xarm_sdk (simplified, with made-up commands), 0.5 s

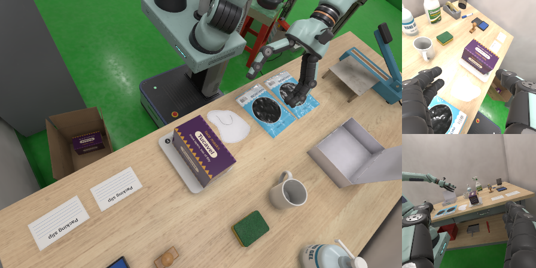R 542 -44 1188, -13 99 -7, 91 9 -40, 152, tips 0 -92 177, 15 90 178, -15 90 178. L 255 633 1159, 65 21 -73, 58 -76 30, 118, tips 0 71 177, 15 -69 178, -15 -69 178. Camera 708 782 1576, -40 -28 -87, -79 58 18
right.set_servo_cartesian([542.0, -44.2, 1187.7, -99.8, -65.8, 16.3])
right.set_gripper_position(850)
right.move_thumb(0.0, -91.8, 176.7)
right.move_index(15.2, 90.1, 178.2)
right.move_middle(-15.2, 90.1, 178.2)
left.set_servo_cartesian([255.2, 633.4, 1159.3, 157.8, -37.8, 51.4])
left.set_gripper_position(658)
left.move_thumb(0.0, 71.2, 177.1)
left.move_index(15.2, -69.4, 178.1)
left.move_middle(-15.2, -69.2, 178.2)

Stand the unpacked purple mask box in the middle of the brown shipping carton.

right.set_servo_cartesian([542.0, -44.3, 1187.8, -99.8, -65.8, 16.4])
left.set_servo_cartesian([313.7, 629.5, 1142.7, 168.5, -25.0, 60.8])
left.set_gripper_position(681)
left.move_thumb(0.0, 73.3, 176.6)
left.move_index(15.2, -71.7, 177.6)
left.move_middle(-15.2, -71.3, 177.7)
